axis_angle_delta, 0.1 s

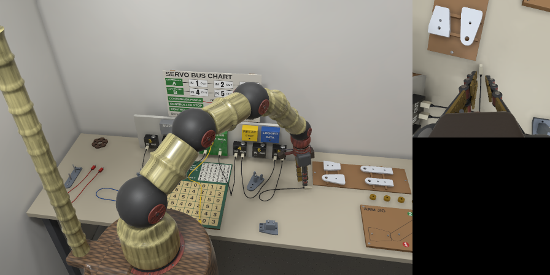R 680 -393 58, 5 -14 -99, -94 -34 0, 21. Base. Camera -543 -373 1264, 74 24 -63, 27 -96 -5

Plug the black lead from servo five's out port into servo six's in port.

position: 0.1 -0.5 -0.1; rotation: -0.97 -0.25 0.04 1.2
